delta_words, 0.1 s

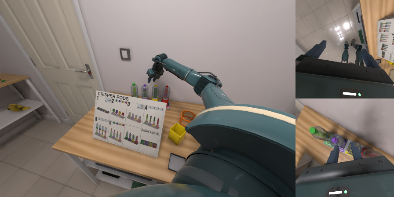R 30 336 703, -24 87 44, 87 0 49, 37. L -469 186 92, 0 100 0, 75 0 66, 110. Base. Head -41 36. Camera 571, 0 59 81, 100 0 0

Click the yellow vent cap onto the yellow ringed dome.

R right 0 L right 0 B461472492 E499500
